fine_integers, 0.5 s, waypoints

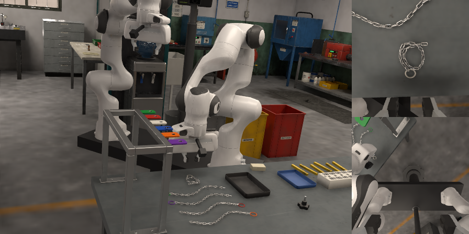R 405 67 472, 0 0 -100, 0 -100 0, 80. L 441 334 78, -1 0 -100, 72 -70 0, 32. Camera 1718 864 667, -86 -42 -29, -46 88 9
40487,6656,47201,-31415,-12,-12,8000,44088,33354,7848,-28900,-12255,86,3162

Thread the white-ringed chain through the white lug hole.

40487,6654,47210,-31414,-15,-4,8000,44231,33465,1140,-28908,-12261,20,3162
